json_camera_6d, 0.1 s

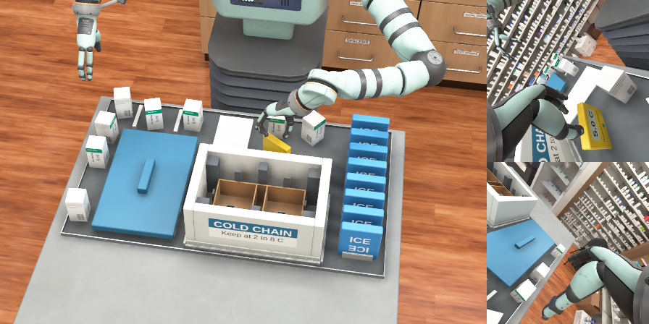R -358 -237 1930, 0 64 77, -15 76 -64, 81, tips 13 -10 103, 18 89 104, 3 90 105. L 80 -73 1992, -6 73 68, 96 23 -17, 46, tips 13 -16 105, 18 -88 105, 3 -61 106. Base. Camera 1579, 0 -65 -76
{"right": {"position": [-0.358, -0.237, 1.930], "rotation": [0.988, 0.116, -0.100, -0.153, 0.756, -0.636], "gripper": 0.081, "thumb": [0.013, -0.010, 0.103], "index": [0.018, 0.089, 0.104], "middle": [0.003, 0.090, 0.105]}, "left": {"position": [0.080, -0.073, 1.992], "rotation": [0.281, -0.642, 0.713, 0.958, 0.233, -0.167], "gripper": 0.046, "thumb": [0.013, -0.016, 0.105], "index": [0.018, -0.088, 0.105], "middle": [0.003, -0.061, 0.106]}, "base": [0.000, 0.000, 0.000]}

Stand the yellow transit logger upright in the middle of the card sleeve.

{"right": {"position": [-0.358, -0.237, 1.929], "rotation": [0.988, 0.117, -0.099, -0.153, 0.756, -0.636], "gripper": 0.081, "thumb": [0.013, -0.010, 0.103], "index": [0.018, 0.089, 0.104], "middle": [0.003, 0.090, 0.105]}, "left": {"position": [0.078, -0.074, 1.992], "rotation": [0.128, -0.679, 0.722, 0.991, 0.122, -0.060], "gripper": 0.045, "thumb": [0.013, -0.016, 0.104], "index": [0.018, -0.086, 0.105], "middle": [0.003, -0.059, 0.105]}, "base": [0.000, 0.000, 0.000]}
